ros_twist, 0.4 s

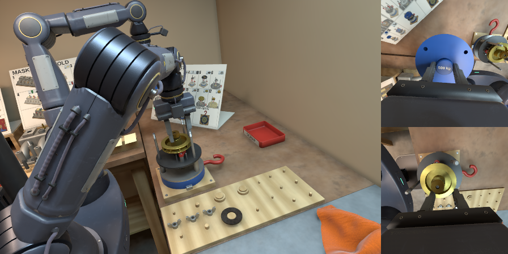R 397 64 184, 0 0 -100, 100 0 0, 46. L 372 346 313, 0 0 -100, 0 -100 0, 43. Base. Camera 300 -563 525, 18 87 -45, 95 -28 -16

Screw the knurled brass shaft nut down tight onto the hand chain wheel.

right_twist: {linear: {x: -0.011, y: 0.061, z: 0.000}, angular: {x: 0.00, y: 0.00, z: 0.00}}
right_gripper: {position: 0.046}
left_twist: {linear: {x: 0.000, y: 0.000, z: 0.000}, angular: {x: 0.00, y: 0.00, z: 0.00}}
left_gripper: {position: 0.034}
cmd_vel: {linear: {x: 0.000, y: 0.000}, angular: {z: 0.000}}
